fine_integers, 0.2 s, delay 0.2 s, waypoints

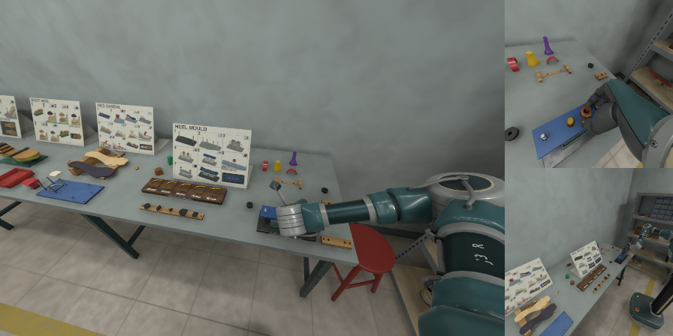R 505 -180 114, 41 18 -89, 42 -91 1, 12, tips 15 27 124, 16 63 125, 7 45 63, -10 43 56, -22 41 51. Base. Camera 138 -10 667, 75 -5 -66, -7 -100 0
50496,-18001,11357,-29018,-6410,-6902,1184,1550,2691,12395,1575,6270,12545,661,4480,6301,-974,4256,5626,-2175,4149,5109,0,0,0

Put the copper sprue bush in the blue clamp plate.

50489,-18012,11051,-29061,-6481,-7200,0,1644,3792,12116,1724,5267,12268,657,4482,6328,-988,4206,5664,-2140,4132,5124,-36,22,1
